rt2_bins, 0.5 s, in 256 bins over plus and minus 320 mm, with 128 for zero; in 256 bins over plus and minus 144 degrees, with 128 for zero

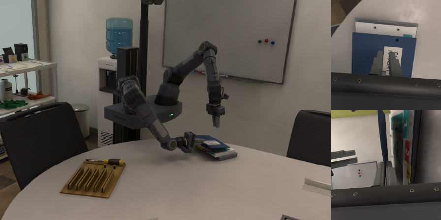R 500 -52 84, 30 95 -12, -4 -11 -99, 2. L 529 31 171, 5 17 -98, 95 -30 0, 12. Base. Camera 1500 -1588 836, -61 73 -30, 76 65 5

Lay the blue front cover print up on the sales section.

0 131 135 127 128 128 128 255 128 128 128 128 128 128 227 128 128 128
